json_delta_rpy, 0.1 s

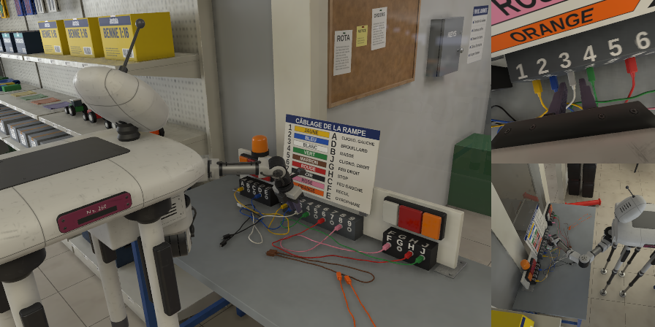R 851 72 64, 43 0 -90, -3 -100 -1, 24. Base. Camera -255 -865 800, 63 69 -35, 72 -69 -6

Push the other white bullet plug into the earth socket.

{"arm": {"position": {"x": -9.8, "y": 0.1, "z": 20.4}}}
